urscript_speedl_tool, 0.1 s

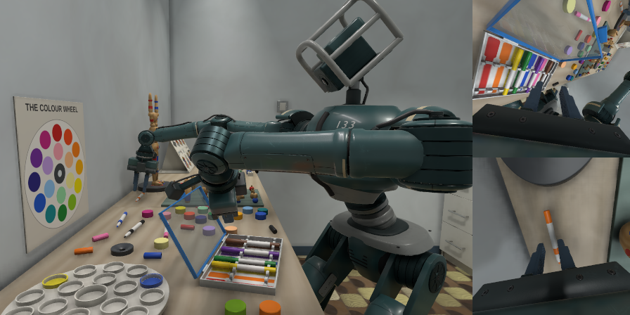R -387 290 1224, -17 99 -2, 98 17 7, 26. L -17 193 638, 9 68 73, -11 -72 68, 34. Base. Camera 331, 0 13 99, 100 -1 0

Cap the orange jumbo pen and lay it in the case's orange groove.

speedl(in_tool([0.002, 0.009, 0.075, 0.00, 0.00, 0.00]), a=5) # right
rq_move(195) # right
speedl(in_tool([0.000, 0.000, 0.000, 0.00, 0.00, 0.00]), a=5) # left
rq_move(176) # left
set_base([0.000, 0.000, 0.00])
